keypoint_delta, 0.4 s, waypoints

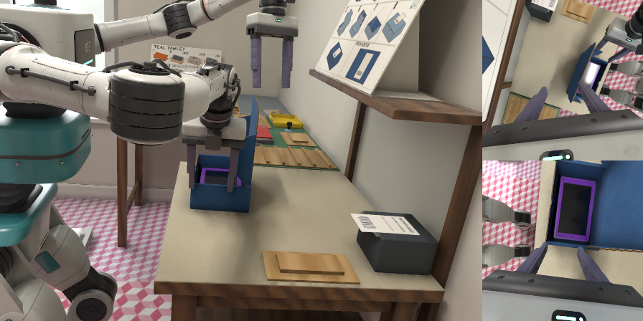R -37 350 857, -1 96 29, 100 0 2, 76. L 91 136 1042, 9 98 -16, -86 -1 -52, 80. Base. Camera 424, 3 32 95, 100 -9 0

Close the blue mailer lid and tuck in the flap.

R500513502505501496496501497 L503503500501500499501500500 B500500500
